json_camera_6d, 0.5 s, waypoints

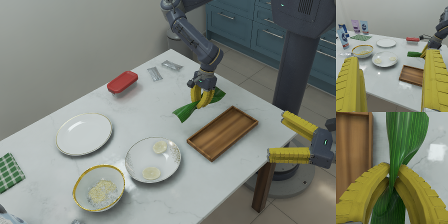R 138 -29 1304, -14 83 53, -62 -49 61, 4. L 305 65 836, -85 -24 48, 48 -72 49, 110. Camera 986, -10 -72 -69
{"right": {"position": [0.138, -0.029, 1.304], "rotation": [-0.772, 0.244, -0.586, -0.619, -0.494, 0.610], "gripper": 0.004}, "left": {"position": [0.305, 0.065, 0.836], "rotation": [-0.224, -0.648, -0.728, 0.484, -0.722, 0.494], "gripper": 0.110}}

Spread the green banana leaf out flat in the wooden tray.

{"right": {"position": [0.141, -0.027, 1.298], "rotation": [-0.766, 0.250, -0.592, -0.628, -0.489, 0.606], "gripper": 0.006}, "left": {"position": [0.305, 0.065, 0.836], "rotation": [-0.224, -0.648, -0.728, 0.484, -0.722, 0.494], "gripper": 0.110}}
